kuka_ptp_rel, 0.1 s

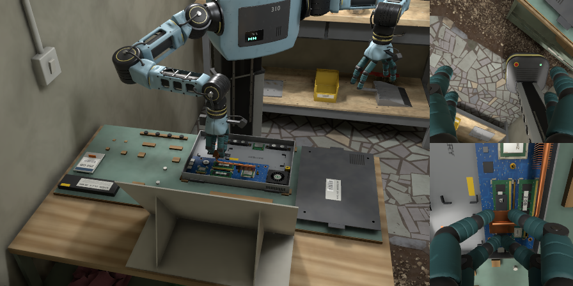R joints 45 71 -54 121 73 -90 81, 411 -293 91, 2 -2 -100, 82 -57 3, 15, tips 19 -15 130, 19 15 131, -19 5 130, -19 -6 130. L joints 96 71 -86 121 -84 97 -39, 415 268 219, 0 0 -100, 0 -100 0, 112, tips 19 66 131, 19 -66 131, -19 -66 131, -19 66 131. Torso joints 738. Base. Camera 1407 -665 925, -75 27 -60, 36 93 -3

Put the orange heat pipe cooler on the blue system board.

R: PTP_REL {A1 1.80, A2 -4.49, A3 -0.74, A4 -3.59, A5 -1.10, A6 -1.73, A7 0.00}
R: GRIP(0.1)
